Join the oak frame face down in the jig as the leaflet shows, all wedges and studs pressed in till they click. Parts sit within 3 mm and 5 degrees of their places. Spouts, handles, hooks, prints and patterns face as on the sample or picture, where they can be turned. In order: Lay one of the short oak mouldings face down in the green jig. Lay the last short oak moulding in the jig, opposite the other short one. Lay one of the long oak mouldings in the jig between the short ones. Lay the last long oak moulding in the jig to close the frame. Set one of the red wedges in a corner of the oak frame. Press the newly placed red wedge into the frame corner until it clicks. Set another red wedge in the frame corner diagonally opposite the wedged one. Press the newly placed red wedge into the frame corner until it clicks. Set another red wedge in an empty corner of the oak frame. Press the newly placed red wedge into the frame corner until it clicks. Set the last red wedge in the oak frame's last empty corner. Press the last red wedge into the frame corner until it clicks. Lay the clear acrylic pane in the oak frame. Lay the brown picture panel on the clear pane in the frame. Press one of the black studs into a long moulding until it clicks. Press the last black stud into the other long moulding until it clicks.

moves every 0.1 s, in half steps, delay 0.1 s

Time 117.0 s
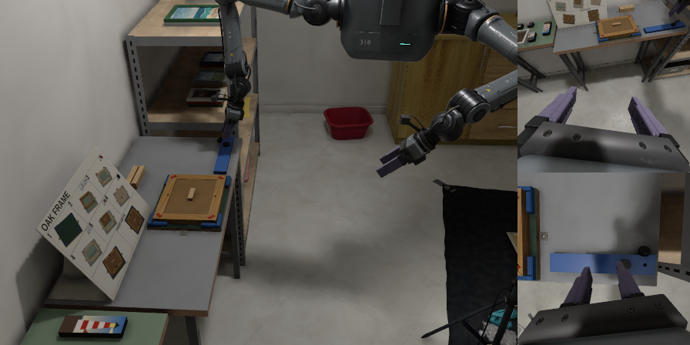C534 R457747690466594497493500600044e466606704 L583701550426567510532522592094e700636578

R509514549500522500500
R500520522500510500500
R497514507
hold
R500500500
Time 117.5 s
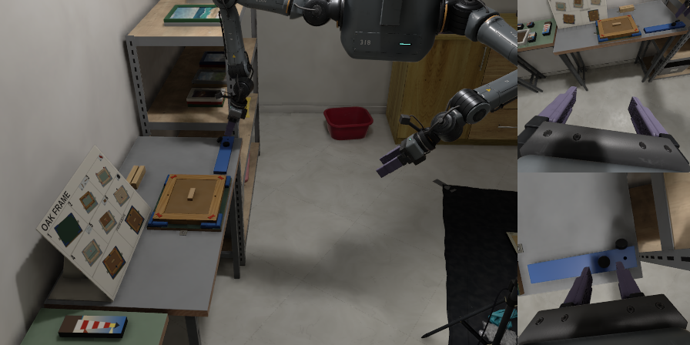C534 R459750699466594502507500600044e466609704 L583701549426567510532522592094e700636578

hold
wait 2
R491518501
R483538500
R483548500
R481544501
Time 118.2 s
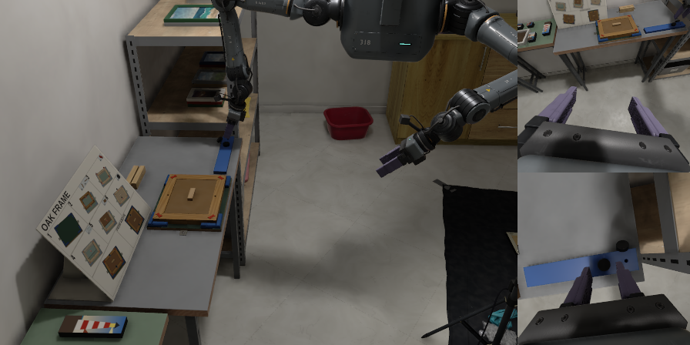C534 R457755699466594502507500600044e465615702 L583701550426567510532522592094e700636578

R485534503
R491522501
R496512501
hold
hold
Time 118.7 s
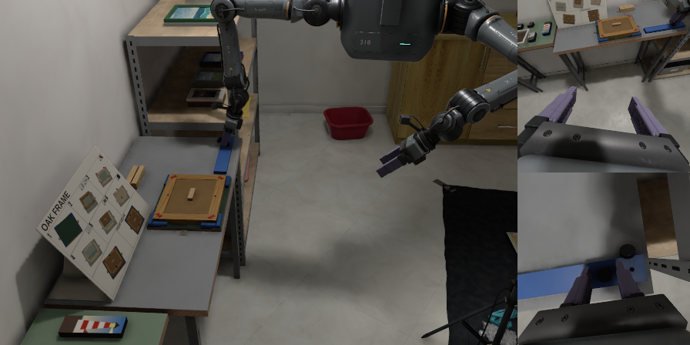C534 R454762699466594502507500600044e464620701 L583701550426567510532522592094e700636578

hold
hold
R500476500
R503458501
R509464499
R518488498500502500500
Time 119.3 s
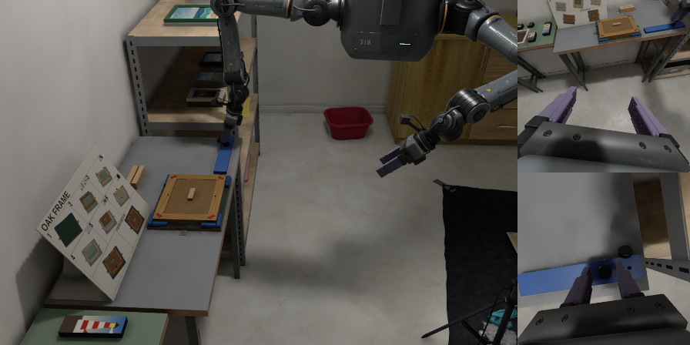C534 R455756699466594503507500600044e465614702 L583701550426567510532522592094e700636578

R509520499
R494544502500500500500
R490542499
R493526500
R496512501
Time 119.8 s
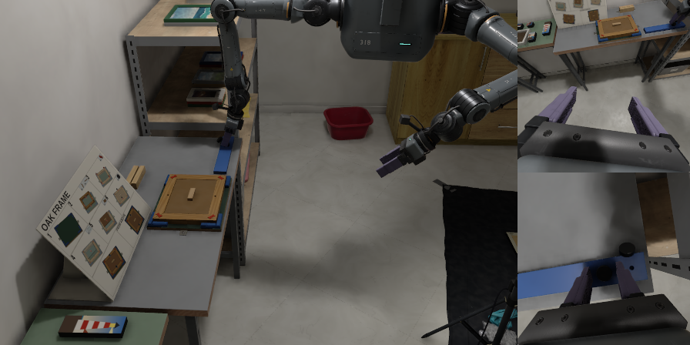C534 R455764699466594503508500600044e464622701 L583701550426567510532522592094e700636578

hold
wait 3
R500500500500500500460
R500500500500500500460
R500500500500500500460
R500500500500500500461
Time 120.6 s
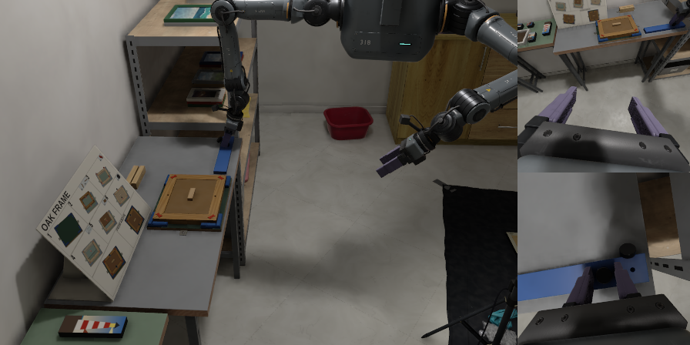C534 R454764699466594503508500600032e464622701 L583701550426567510532522592094e700636578

hold
hold
R500488500
R500468500
R497448485500496500500
